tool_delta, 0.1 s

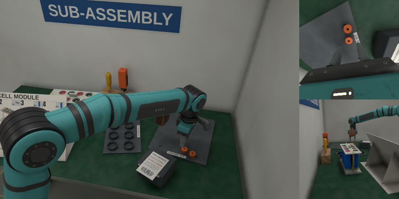R 167 710 701, -1 100 1, -48 0 -87, 44. Camera 1587, 1 58 82, 100 -2 0

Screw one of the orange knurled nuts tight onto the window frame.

R505499510500501498500
